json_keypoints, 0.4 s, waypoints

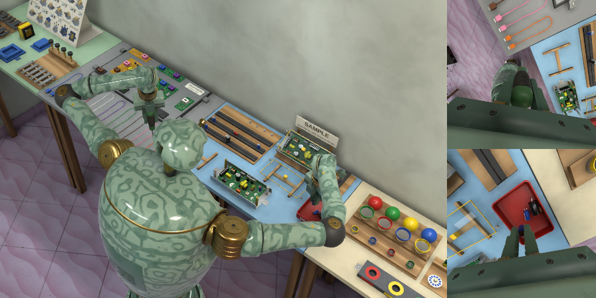R 556 -277 78, 1 0 -100, -33 -94 -1, 12. L 338 357 257, 0 -1 -100, 79 -61 0, 29. Base. Camera -539 -695 1602, 52 41 -75, 64 -77 2
{"right": {"points": [555.5, -277.1, 198.3, 561.8, -261.9, 78.4, 551.2, -291.6, 78.2]}, "left": {"points": [338.2, 358.0, 376.8, 357.1, 342.0, 256.9, 318.6, 372.0, 256.7]}, "base": [0.0, 0.0, 0.000]}

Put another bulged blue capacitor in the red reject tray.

{"right": {"points": [556.2, -276.1, 160.6, 565.0, -253.7, 40.7, 549.5, -297.6, 40.5]}, "left": {"points": [338.4, 357.7, 377.2, 353.5, 344.9, 257.2, 322.5, 368.7, 257.1]}}
